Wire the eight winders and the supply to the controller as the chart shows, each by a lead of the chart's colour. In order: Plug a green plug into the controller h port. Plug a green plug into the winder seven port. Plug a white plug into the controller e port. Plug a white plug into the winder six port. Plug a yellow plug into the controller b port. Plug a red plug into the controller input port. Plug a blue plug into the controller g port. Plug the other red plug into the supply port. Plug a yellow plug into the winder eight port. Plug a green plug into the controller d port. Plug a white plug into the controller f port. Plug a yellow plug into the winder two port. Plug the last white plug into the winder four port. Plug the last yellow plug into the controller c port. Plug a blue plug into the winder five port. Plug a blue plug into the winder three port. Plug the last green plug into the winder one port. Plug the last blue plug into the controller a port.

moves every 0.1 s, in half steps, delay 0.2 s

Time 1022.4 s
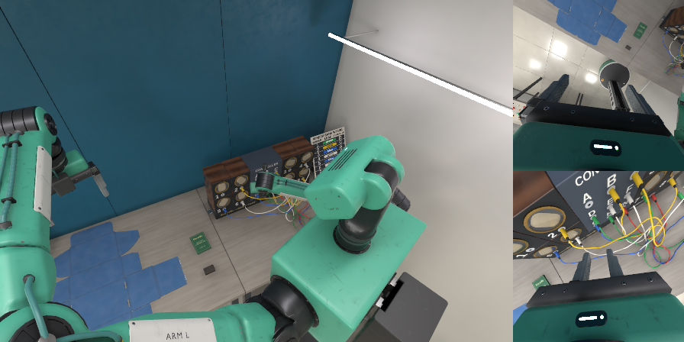C545 R516761476496587550600501507031e611735440 L406627342500600500570500571110e447589260

R603500549500522500500
R602502547500522500500
R602502547500520500500
R602502547500520500500e570470501
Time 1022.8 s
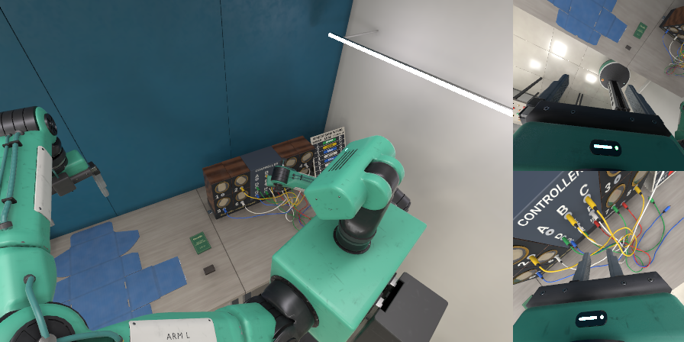C545 R538761485504587550600501491031e627732440 L406627342500600500570500571110e447589260

R602500547500520500500e568466501
R602500547501522498500e564466499
R600502546501520498500
R602502547500520500500
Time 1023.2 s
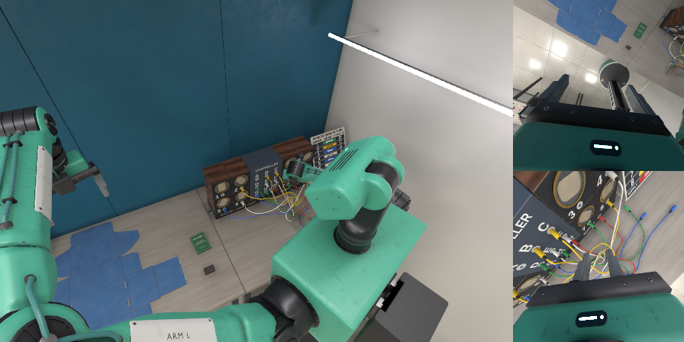C545 R559762495511587549597501476031e643725439 L406627342500600500570500571110e447589260

R600500546500518500500
R602500547500518500500
R600500546500516500500
R600502546500516500500e546460495
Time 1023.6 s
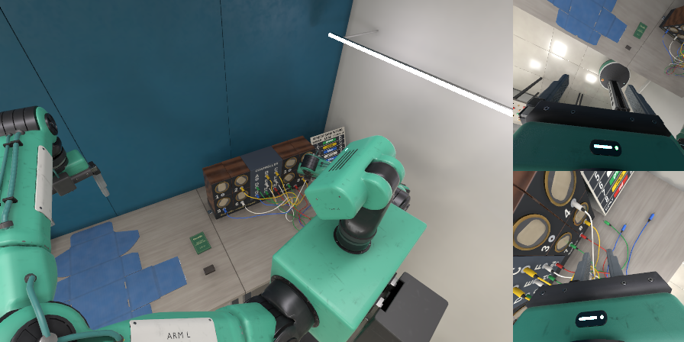C545 R580763505518587547593501463031e655718437 L406627342500600500570500571110e447589260

R598508546501516498500
R593524543501514498500
R573544532500512500500
R550564522500510500500
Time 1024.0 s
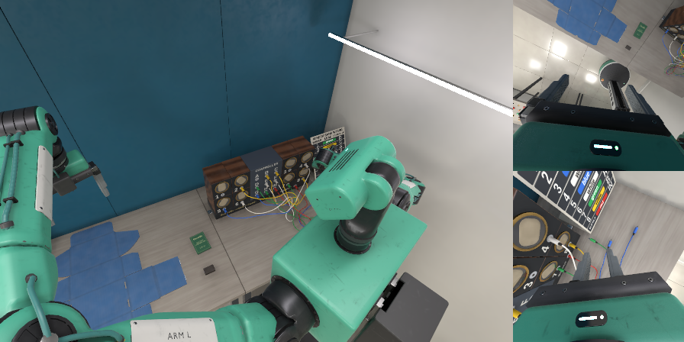C545 R601764514523587544588500453031e664711435 L407627342500600500570500571110e447589260

R525566509500508500500
R508550501
R501528496
R499510496
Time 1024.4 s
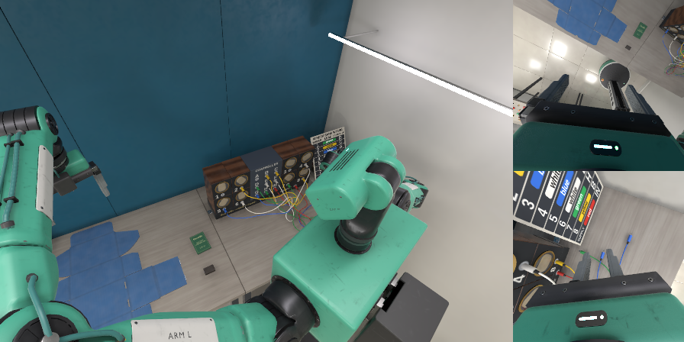C545 R610777519526587542585500447031e663715432 L407627342500600500570500571110e447589260

hold
hold
hold
hold
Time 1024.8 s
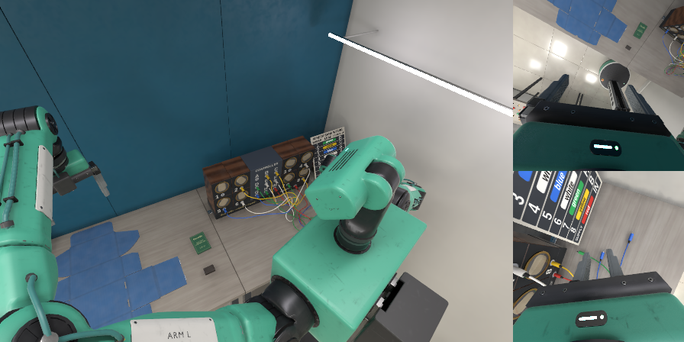C545 R610779518526587542585500447031e662716431 L406627342500600500570500571110e447589260

hold
R499496497
R497496497
hold
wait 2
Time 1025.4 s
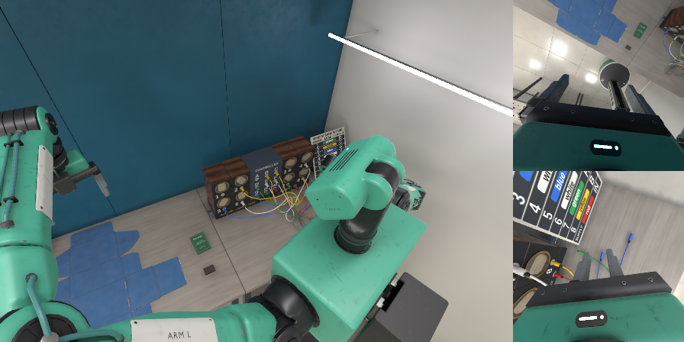C545 R609779518526587542585500447031e662716432 L406627342500600500570500571110e447589260

R503500499500514500497
R504500499499526502500
R502502501497528501500e469518510
R502502501497526501500
R502502501500520500500
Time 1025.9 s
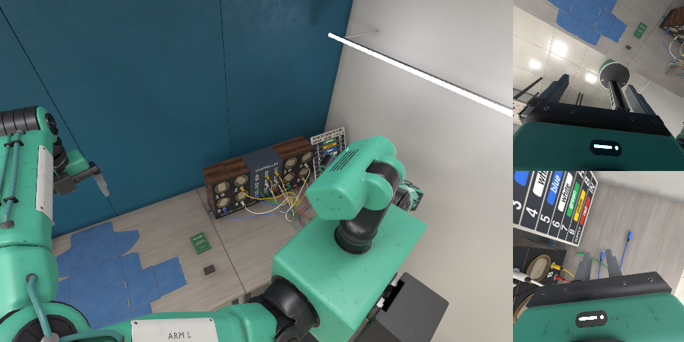C545 R610780518530587538578501438028e658719432 L407627342500600500570500571110e447589260

R501508498500516500500
R501536496
R503566499
R503582497500500500500
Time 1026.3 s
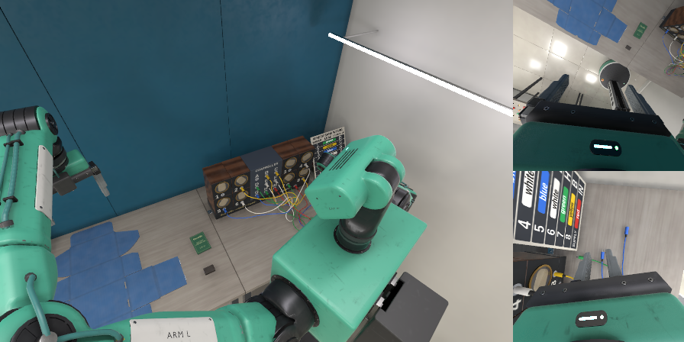C545 R610782519535588533569500428028e654723433 L406627342500600500570500571110e447589260

R501580498
R499578497
R501572498e472522496
R501568498
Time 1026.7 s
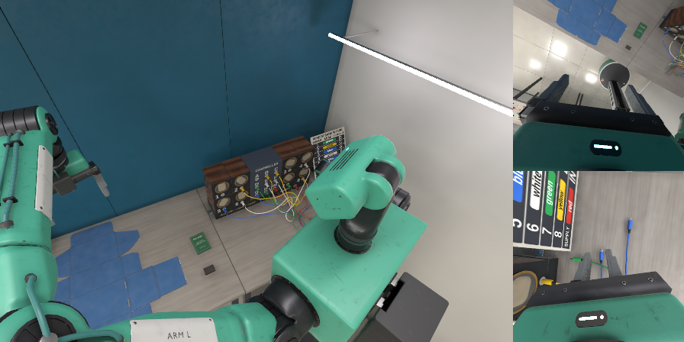C545 R610799519535588533569500427028e648729430 L406627342500600500570500571110e447589260

R503562499
R501554498
R501542498
R501528498
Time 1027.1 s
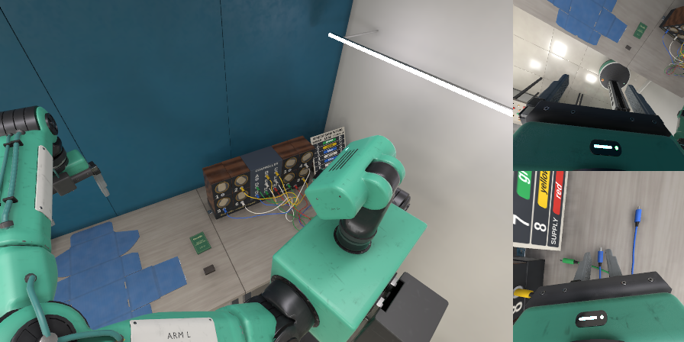C545 R610813519535588533569500427028e642733430 L406627342500600500570500571110e447589260

R501516498
R501506498
hold
hold
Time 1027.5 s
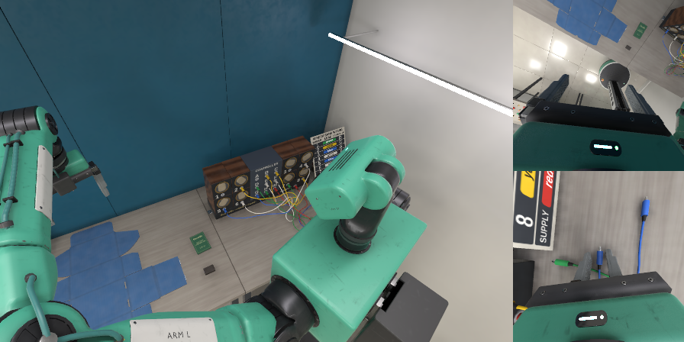C545 R610819519535588533569500427028e640734430 L406627342500600500570500571110e447589260

R499498497500500500472
R498500495
hold
hold
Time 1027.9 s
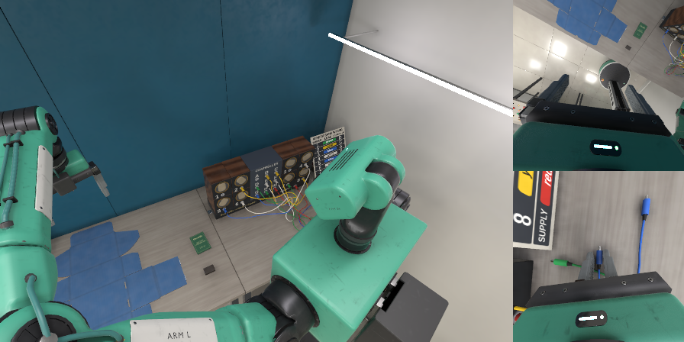C545 R609819518535588533569500428011e640735429 L406627342500600500570500571110e447589260

hold
hold
hold
R501474498
